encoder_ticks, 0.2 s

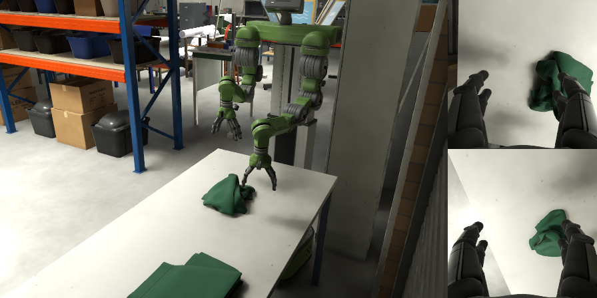R joints -18 -48 94 72 105 164 33, 375 -101 1016, 0 0 -100, 0 100 0, 126, tips 18 -74 147, 18 74 147, -18 74 147, -18 -74 147. L joints 3 -1 67 33 43 -124 158, 552 226 921, -1 0 -100, 46 -89 0, 118, tips 18 68 149, 18 -66 149, -18 -66 149, -18 66 149. Torso joints 773. Base. Camera 1730 977 1702, -71 -57 -41, -63 78 1
1842,1507,3118,2864,3247,3918,2429,126,18,-74,147,18,74,147,-18,74,147,-18,-74,147,2086,2037,2814,2429,2542,632,3842,118,18,68,149,18,-66,149,-18,-66,149,-18,66,149,773,0,0,2048

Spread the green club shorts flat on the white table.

1842,1507,3118,2864,3247,3918,2429,126,18,-74,147,18,74,147,-18,74,147,-18,-74,147,2083,2039,2801,2444,2542,633,3748,122,18,68,148,18,-68,148,-18,-68,148,-18,68,148,773,0,0,2048
